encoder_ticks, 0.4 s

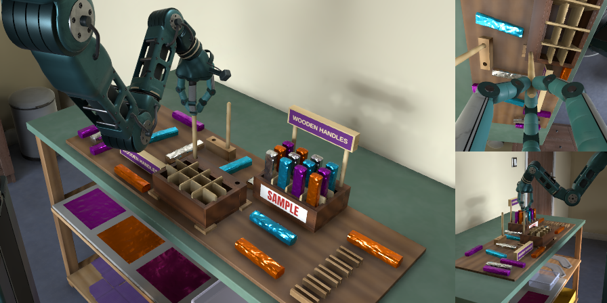R joints -56 26 108 -27 -102 -147, 364 344 235, -2 2 -100, -98 -18 1, 6, tips 0 -10 152, 9 5 152, -12 7 152. Torso joints 766. Base. Camera 141 -757 834, 23 81 -55, 97 -26 2
1407,2343,3281,1740,882,375,6,0,-10,152,9,5,152,-12,7,152,766,0,0,2048

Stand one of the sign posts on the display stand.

1407,2332,3272,1742,901,385,0,0,2,146,-6,-2,143,5,-3,141,766,0,0,2048
